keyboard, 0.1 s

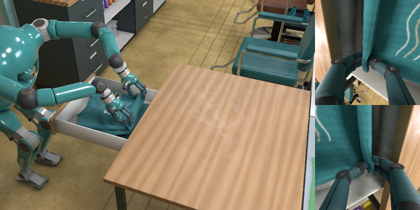R -140 1129 1216, 51 85 -13, 83 -52 -21, 3, tips 0 -4 145, 12 15 147, -12 17 146. L -84 1131 1424, 50 86 -12, -83 52 21, 3, tips 0 5 145, 12 -14 147, -12 -16 145. Base. Camera 1211, 0 64 77, 100 -1 0

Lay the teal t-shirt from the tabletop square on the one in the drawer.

R> d4 f6 s1 l1 x3 L> d4 f5 s1 l1 x3
